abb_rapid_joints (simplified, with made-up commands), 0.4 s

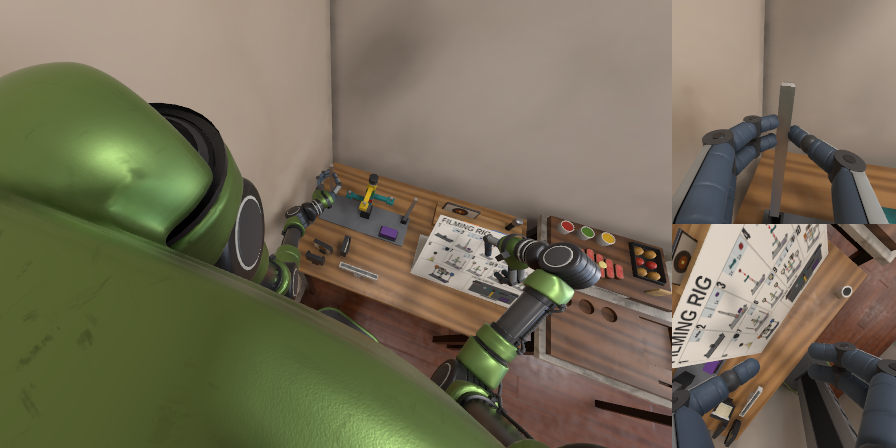R joints 6 5 113 31 -93 126, 524 -218 320, 5 -6 -100, -58 -81 2, 46, tips 0 -32 129, 12 31 131, -12 31 131. L joints 35 -1 62 110 -58 -35, 571 413 212, 93 37 0, 37 -93 0, 8, tips 0 12 144, 12 -13 145, -12 -13 145. Torso joints 825. Base. Camera 83 37 1029, 35 25 -90, 58 -81 0
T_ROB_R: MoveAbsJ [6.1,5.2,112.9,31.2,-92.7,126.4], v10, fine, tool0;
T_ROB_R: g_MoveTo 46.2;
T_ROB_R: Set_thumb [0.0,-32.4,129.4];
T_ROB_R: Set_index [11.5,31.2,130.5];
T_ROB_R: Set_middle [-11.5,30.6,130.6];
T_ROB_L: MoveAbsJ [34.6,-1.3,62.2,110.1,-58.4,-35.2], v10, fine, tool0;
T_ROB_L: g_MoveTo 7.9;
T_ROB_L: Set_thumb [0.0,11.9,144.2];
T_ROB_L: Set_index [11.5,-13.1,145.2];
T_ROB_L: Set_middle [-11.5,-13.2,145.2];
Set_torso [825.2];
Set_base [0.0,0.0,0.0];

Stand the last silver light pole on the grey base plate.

T_ROB_R: g_MoveTo 46.0;
T_ROB_R: Set_thumb [0.0,-33.1,129.2];
T_ROB_R: Set_index [11.5,31.3,130.4];
T_ROB_R: Set_middle [-11.5,30.1,130.3];
T_ROB_L: MoveAbsJ [33.1,0.8,55.7,114.7,-57.9,-40.5], v80, fine, tool0;
T_ROB_L: g_MoveTo 0.0;
T_ROB_L: Set_thumb [0.0,-7.7,134.7];
T_ROB_L: Set_index [11.5,6.3,135.7];
T_ROB_L: Set_middle [-11.5,4.4,137.4];
Set_base [-0.3,0.1,0.0];
